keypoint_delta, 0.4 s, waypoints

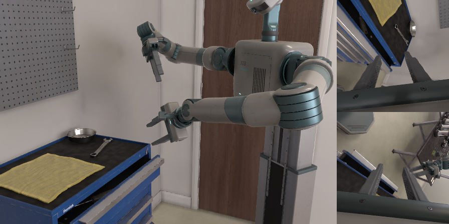R -39 246 1515, 27 75 -60, 17 -65 -74, 50. L -55 411 1186, -54 53 65, -28 -84 46, 60. Camera 727, 0 27 96, 100 0 0

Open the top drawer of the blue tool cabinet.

R474619443517466449517442477 L471690483488423497465443536
